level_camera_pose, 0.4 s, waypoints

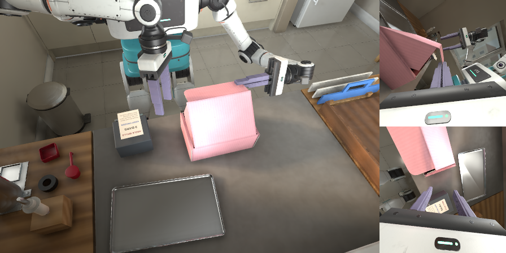R -70 512 432, 7 97 -25, -23 -23 -95, 68. L 180 543 548, -97 0 -26, -9 -94 32, 2. Base. Camera 1473, 2 83 56, 100 -2 0
R483628358507597475477477405068 L545636387403500474491406532002 B500500500

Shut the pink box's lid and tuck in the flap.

R487628359503599488524488404068 L545644385403500474480434573000
